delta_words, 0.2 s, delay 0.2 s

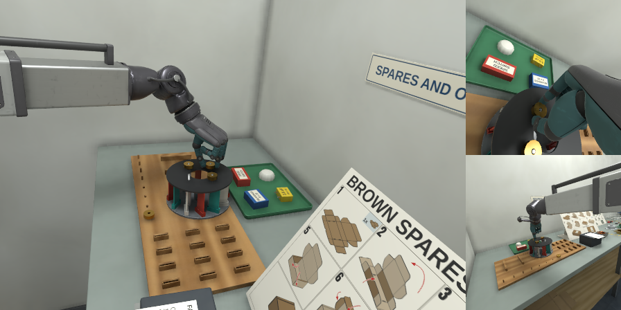R -25 376 722, -1 100 1, 100 1 -7, 4, tips 13 30 122, 15 65 123, 6 33 78, -9 29 72, -16 30 62. Base. Camera 1335, 4 43 90, 100 -9 0

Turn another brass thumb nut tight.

R away 1 tipnear 1 cw 47 close 4t503514495i502486497m500498494r500498494l500501497 B500500500
